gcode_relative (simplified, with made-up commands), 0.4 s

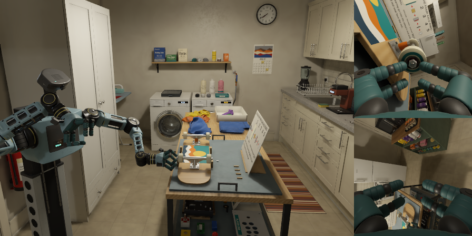R 540 -228 392, 79 0 -61, -57 -36 -74, 30, tips 19 -23 109, 19 23 109, -19 23 109, -19 -23 109. L 629 347 101, 92 38 0, 15 -35 93, 19, tips 19 17 109, 19 -18 109, -19 -17 109, -19 17 109. Base. Camera 1279 -896 738, -45 85 -26, 89 46 -1

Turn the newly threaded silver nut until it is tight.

T1 G91 G1 X0.0 Y0.0 Z0.0 A0.0 B0.0 C0.0 S30.3
T2 G91 G1 X-1.5 Y3.3 Z14.4 A-44.6 B-16.5 C6.5 S18.3
